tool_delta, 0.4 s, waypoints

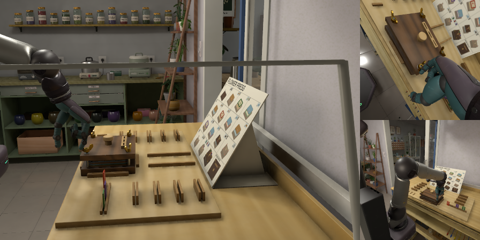R -316 308 1027, -22 96 -15, 80 27 54, 33, tips 15 14 124, 14 82 125, 6 43 74, -10 40 66, -21 39 59. Base. Camera 427, 0 23 97, 100 1 0

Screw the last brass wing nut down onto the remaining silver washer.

R526521494500500499497t500500500i501494500m500500500r500500499l500500500 B500500500
